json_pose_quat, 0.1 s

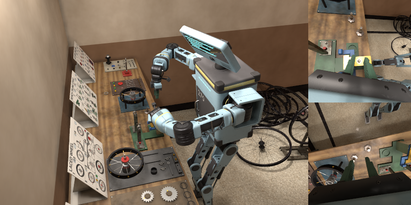R 308 -324 174, 2 -1 -100, -1 100 -1, 34. L 360 -105 110, -17 -59 -79, -96 27 0, 25. Base. Camera 678 1125 1166, -19 -79 -58, -97 24 -1
{"right": {"position": [0.308, -0.324, 0.174], "rotation": [0.011, -0.003, 1.000, -0.003], "gripper": 0.034}, "left": {"position": [0.360, -0.105, 0.110], "rotation": [0.259, 0.571, -0.754, 0.198], "gripper": 0.025}, "base": [0.000, 0.000, 0.000]}

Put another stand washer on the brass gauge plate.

{"left": {"rotation": [0.259, 0.570, -0.754, 0.198], "gripper": 0.026}}
